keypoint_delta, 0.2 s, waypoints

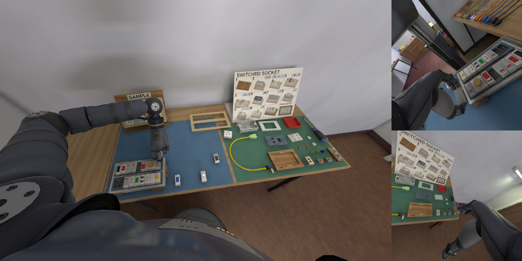R 528 305 122, 0 100 0, 46 0 89, 96, tips 15 -12 123, 21 106 124, 4 106 125, -13 107 122, -28 104 102. L -170 556 287, 0 100 0, -13 0 99, 41, tips 15 -19 124, 24 -75 125, 7 -75 125, -10 -42 57, -22 -41 52. Base. Camera 656, 0 80 60, 100 0 0

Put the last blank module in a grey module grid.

R500500499502500500500500501 L440502476502499486498499516t501493499i500503499m500503499r500500500l501501501 B500500500
